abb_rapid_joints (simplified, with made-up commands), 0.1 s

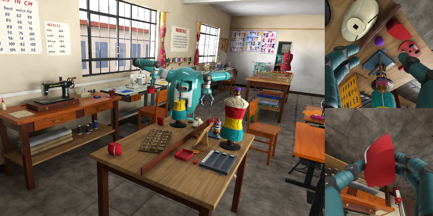R joints 106 102 -74 141 107 -97 46, 289 -327 1073, 6 -20 -98, 96 28 1, 44, tips 0 -31 145, 12 29 146, -12 32 146. L joints 98 62 -78 93 91 -87 -21, 531 227 999, 12 9 -99, -29 96 5, 64, tips 0 41 145, 12 -40 146, -12 -40 147. Torso joints 474. Base. Camera 2509 55 1492, -96 -11 -27, -13 99 5
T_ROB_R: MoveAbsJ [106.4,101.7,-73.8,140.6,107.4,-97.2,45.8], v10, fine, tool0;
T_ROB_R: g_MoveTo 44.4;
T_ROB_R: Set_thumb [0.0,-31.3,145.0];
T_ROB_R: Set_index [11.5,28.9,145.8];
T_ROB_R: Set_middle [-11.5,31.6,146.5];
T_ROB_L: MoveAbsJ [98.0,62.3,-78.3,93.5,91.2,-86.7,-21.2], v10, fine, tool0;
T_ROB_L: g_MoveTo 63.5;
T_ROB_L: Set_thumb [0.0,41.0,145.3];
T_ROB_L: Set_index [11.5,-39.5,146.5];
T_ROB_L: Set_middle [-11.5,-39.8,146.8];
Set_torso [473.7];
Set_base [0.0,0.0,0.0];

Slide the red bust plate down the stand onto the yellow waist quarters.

T_ROB_R: MoveAbsJ [106.6,101.7,-73.7,140.6,107.5,-97.3,45.8], v10, fine, tool0;
T_ROB_R: g_MoveTo 29.7;
T_ROB_R: Set_thumb [0.0,-15.4,140.8];
T_ROB_R: Set_index [11.5,17.3,143.0];
T_ROB_R: Set_middle [-11.5,17.0,142.8];
T_ROB_L: MoveAbsJ [94.1,64.5,-80.9,90.1,89.4,-81.8,-16.2], v400, fine, tool0;
T_ROB_L: g_MoveTo 63.9;
T_ROB_L: Set_thumb [0.0,41.2,145.3];
T_ROB_L: Set_index [11.5,-40.2,146.5];
T_ROB_L: Set_middle [-11.5,-40.1,146.8];
Set_base [0.0,-0.1,0.0];
